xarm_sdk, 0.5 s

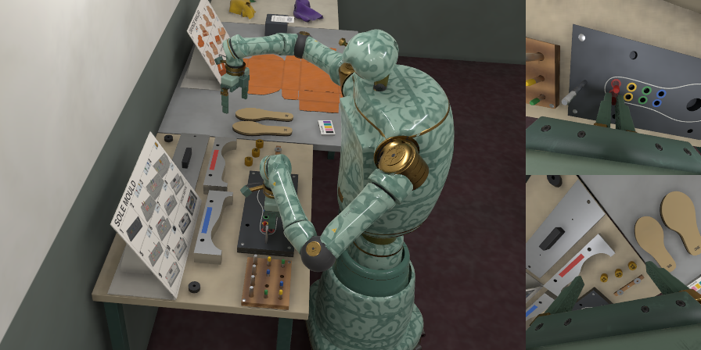R 455 -403 194, 0 0 -100, -63 -77 0, 110. L 388 86 55, 1 0 -100, -21 -98 0, 9. Base. Camera 632 1392 1262, -13 -78 -61, -99 13 4
right.set_servo_cartesian([454.7, -402.6, 193.6, 179.9, 0.0, -39.3])
right.set_gripper_position(850)
left.set_servo_cartesian([387.5, 86.4, 55.3, -179.8, -0.3, -12.1])
left.set_gripper_position(67)
base.move(0.0, 0.0, 0.0)

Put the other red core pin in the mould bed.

right.set_servo_cartesian([454.8, -402.5, 193.5, 179.9, 0.0, -39.3])
left.set_servo_cartesian([387.7, 86.5, 53.9, -179.8, -0.3, -12.1])
left.set_gripper_position(152)
base.move(0.2, -0.1, 0.0)
